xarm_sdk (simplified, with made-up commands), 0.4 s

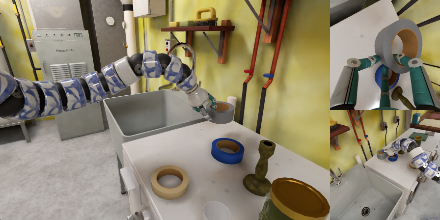R 876 -325 129, 58 -13 -80, 19 -94 29, 26, tips 0 -21 145, 20 10 146, -17 10 145. Camera 289 -797 465, 54 74 -40, 80 -60 -1
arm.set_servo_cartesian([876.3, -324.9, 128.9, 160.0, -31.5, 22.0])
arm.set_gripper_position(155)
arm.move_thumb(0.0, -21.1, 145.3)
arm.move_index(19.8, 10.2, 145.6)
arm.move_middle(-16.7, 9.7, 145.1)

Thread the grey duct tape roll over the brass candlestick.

arm.set_servo_cartesian([824.2, -417.4, 178.2, 159.9, -30.7, 15.2])
arm.set_gripper_position(66)
arm.move_thumb(0.0, -18.3, 144.2)
arm.move_index(10.9, 5.2, 141.7)
arm.move_middle(-13.4, 10.2, 144.2)
